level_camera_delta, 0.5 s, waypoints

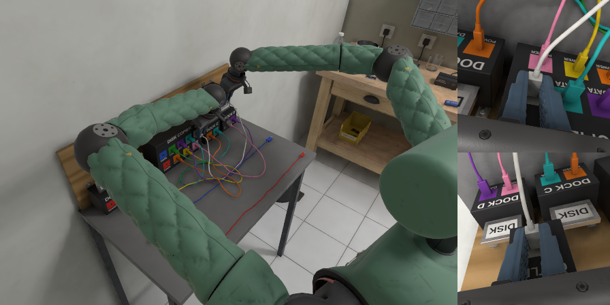R 7 690 1134, -26 94 21, -63 0 -78, 14. L -93 771 1009, -26 94 21, -63 0 -78, 14. Camera 875, 2 65 76, 100 -3 0

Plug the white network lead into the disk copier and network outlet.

R498501500501500502486 L498502501501500501486
